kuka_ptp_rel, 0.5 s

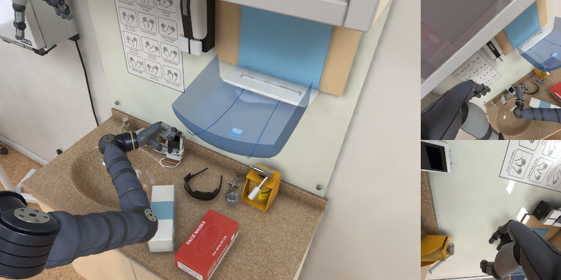R joints 45 9 -63 84 -47 -101 22, 626 -155 262, 27 -91 -32, 91 13 40, 23, tips 15 21 125, 15 73 125, 6 43 74, -10 40 66, -22 39 59. L joints 156 8 -90 70 117 -103 65, 372 -31 744, 0 0 -100, -100 0 0, 96, tips 15 12 123, 21 -106 124, 4 -106 125, -13 -107 122, -28 -104 102. Torso joints 868. Camera -34 -695 1042, 63 39 -67, 53 -85 0

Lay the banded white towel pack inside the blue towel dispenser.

R: PTP_REL {A1 -6.06, A2 2.14, A3 12.39, A4 11.19, A5 14.25, A6 -0.54, A7 12.57}
R: GRIP(22.7)
